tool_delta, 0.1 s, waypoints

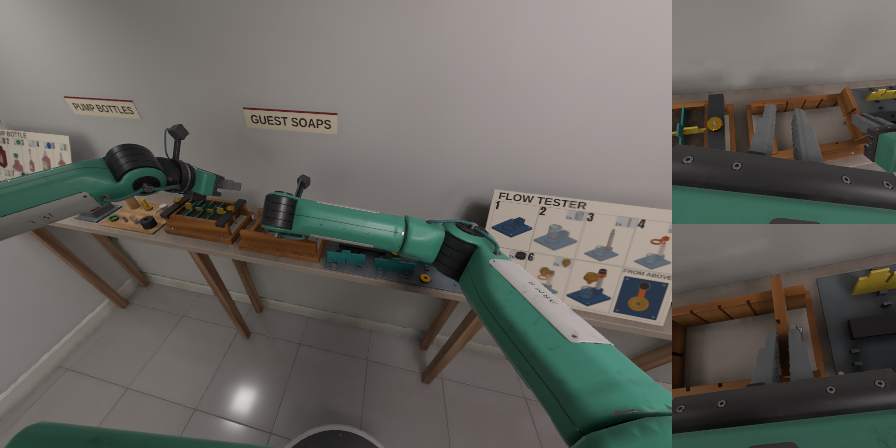R -84 432 509, 14 71 69, 98 0 -21, 11. L -274 308 520, 41 57 72, 87 0 -49, 18. Base. Camera 1351, 0 65 76, 100 0 0

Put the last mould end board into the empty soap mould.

R489500511500501500489 L500501500500499500499 B500501500
